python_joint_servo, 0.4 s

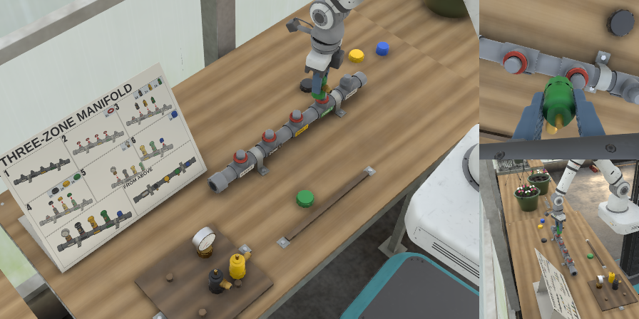R joints -1 32 117 1 31 -14, 528 11 145, -1 1 -100, 24 -97 -1, 31. Torso joints 590. Base. Camera -48 947 1228, 41 -46 -79, -75 -67 0
arm.servo_j([-0.019, 0.565, 2.035, 0.020, 0.550, -0.245])
arm.gripper.move(0.031)
torso.move(0.590)
base.move(0.000, 0.000, 0.000)

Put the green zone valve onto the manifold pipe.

arm.servo_j([0.032, 0.590, 2.027, 0.001, 0.535, -0.262])
arm.gripper.move(0.020)
